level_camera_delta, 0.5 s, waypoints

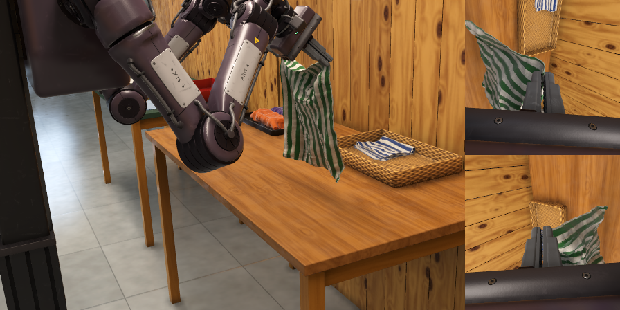R 193 186 1241, 69 67 28, -61 75 -26, 2. L 105 189 1458, 69 67 28, 62 -75 25, 3. Base. Camera 588, -2 30 95, 100 6 0

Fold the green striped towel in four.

R509505502500500501501 L509504502500500501501 B468518500
